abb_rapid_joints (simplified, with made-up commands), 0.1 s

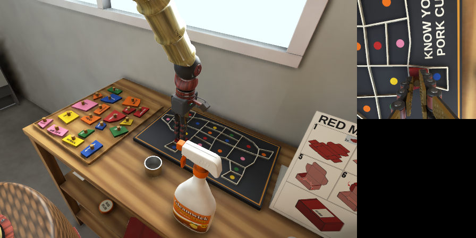R joints -7 31 29 82 0 36 -94, 647 75 917, 1 0 -100, -98 -19 -1, 10. Torso joints 311. Base. Camera 216 -310 1450, 57 54 -63, 72 -69 6
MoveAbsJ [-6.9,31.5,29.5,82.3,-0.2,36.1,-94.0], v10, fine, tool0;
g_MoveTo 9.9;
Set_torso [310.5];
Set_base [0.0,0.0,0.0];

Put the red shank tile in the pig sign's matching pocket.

MoveAbsJ [-6.9,31.9,29.7,82.1,0.1,35.5,-93.6], v40, fine, tool0;
g_MoveTo 0.0;
Set_base [-0.1,-0.1,0.0];
